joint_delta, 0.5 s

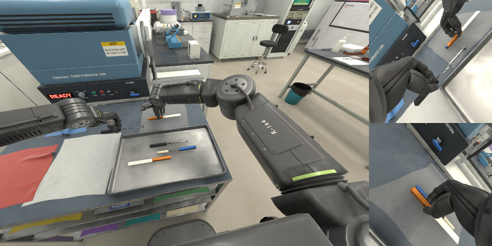R joints 96 4 -115 62 79 -50 58, 645 34 40, -8 -1 -100, 98 19 -8, 9, tips 13 28 104, 17 50 105, 3 48 105, -10 45 102, -24 45 91. L joints 110 56 -119 113 64 -50 59, 542 208 91, -1 0 -100, -98 19 0, 8, tips 13 -27 104, 17 -49 105, 3 -46 105, -10 -44 102, -23 -44 92. Torso joints 612. Base. Camera 133 -14 503, 68 -13 -72, -19 -98 0

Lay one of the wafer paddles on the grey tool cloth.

R476493494484484515506491t500513496i499492497m500497499r500498499l500500500 L500500500500500500500492t499485495i500506498m500507496r501502499l500499500 B500500500
